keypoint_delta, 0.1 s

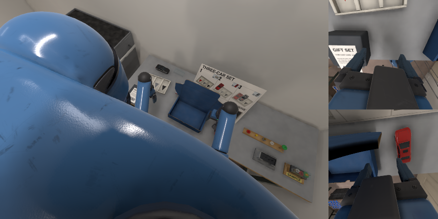R 329 783 233, 0 100 0, 91 0 -42, 74. L -110 789 420, 0 100 0, 77 0 -63, 94. Base. Camera 887, 0 93 38, 100 0 0

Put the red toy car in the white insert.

R547510482498501492503500505 L500500500 B500500500
